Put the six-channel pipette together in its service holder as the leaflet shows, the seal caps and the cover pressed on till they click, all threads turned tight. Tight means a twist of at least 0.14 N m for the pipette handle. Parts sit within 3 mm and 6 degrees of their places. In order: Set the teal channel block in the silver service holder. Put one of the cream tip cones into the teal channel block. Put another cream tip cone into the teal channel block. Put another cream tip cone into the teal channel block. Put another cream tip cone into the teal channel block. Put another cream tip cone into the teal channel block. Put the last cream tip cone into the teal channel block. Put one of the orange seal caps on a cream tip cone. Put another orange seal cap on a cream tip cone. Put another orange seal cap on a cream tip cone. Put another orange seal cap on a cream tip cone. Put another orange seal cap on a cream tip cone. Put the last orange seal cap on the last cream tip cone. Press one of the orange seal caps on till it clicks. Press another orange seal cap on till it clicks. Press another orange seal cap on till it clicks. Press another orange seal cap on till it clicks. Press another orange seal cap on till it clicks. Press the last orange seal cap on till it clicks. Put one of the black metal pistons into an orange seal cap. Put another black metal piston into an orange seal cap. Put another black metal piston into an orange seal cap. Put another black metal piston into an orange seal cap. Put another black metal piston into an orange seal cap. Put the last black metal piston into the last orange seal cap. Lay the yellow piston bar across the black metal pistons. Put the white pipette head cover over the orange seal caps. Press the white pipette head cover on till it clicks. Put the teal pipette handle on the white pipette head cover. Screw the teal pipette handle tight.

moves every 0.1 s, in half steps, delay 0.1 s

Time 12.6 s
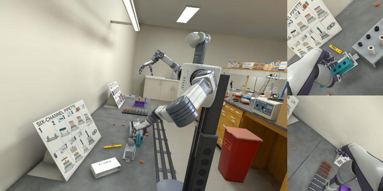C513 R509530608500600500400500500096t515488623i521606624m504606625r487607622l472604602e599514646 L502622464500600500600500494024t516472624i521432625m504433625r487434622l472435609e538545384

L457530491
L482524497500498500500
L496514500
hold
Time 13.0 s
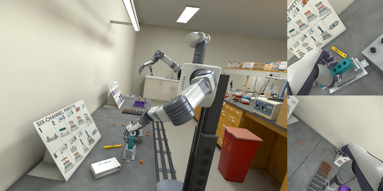C513 R509530608500600500400500500096t515488623i521606624m504606625r487607622l472604602e600514646 L492626462501600500600499496024t516472624i521433625m504433625r488434622l472435609e536545386

hold
hold
L502502500500506502500
L502504500498510502500
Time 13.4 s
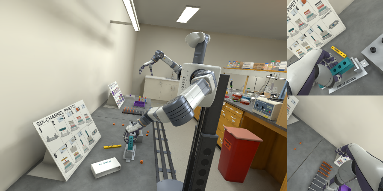C513 R509530608500600500400500500096t515488623i521606624m504606625r487607622l472604602e600514646 L492627462501600500600499496024t516472624i521433625m504433625r488434622l472435609e536546386

L504506500498510500500
L502510500500506500500
L500514500
L500514500500502500500
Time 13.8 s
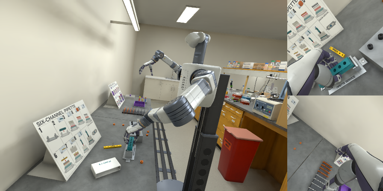C513 R509530608500600500400500500096t515488623i521606624m504606625r487607622l472604602e600514646 L493629462500600500600500490024t516472624i521433625m504433625r488434622l472435609e537546386

L500508500
hold
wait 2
Lt499486496i500508498m500503499r500502499
L500494500t499500500i500501500m500501500r500500501
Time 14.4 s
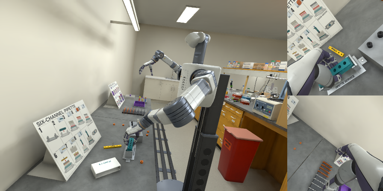C513 R509530608500600500400500500096t515488623i521606624m504606625r487607622l472604602e600514646 L493630462500600500599500490024t516472624i521433625m504433625r488434621l472435609e537547386

L500476500t500502500i500498500m500498500r500498500l500498500
L500462500t500504500i500496500m500496500r500496500l500495500e497476492
L500466500t500509500i500492500m500491500r500491499l500488500
Lm500494500l500489500
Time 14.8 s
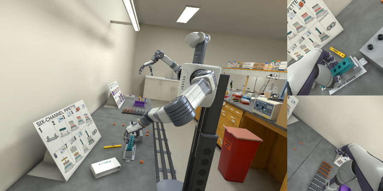C513 R509530608500600500400500500096t515488623i521606624m504606625r487607622l472604602e600514646 L493626462500600500599500490030t516475624i521430625m504430625r487432622l472433610e537545385

L500496500t499505500i500497500
Lt499501500r500499500
Li500501500
Lt500499500
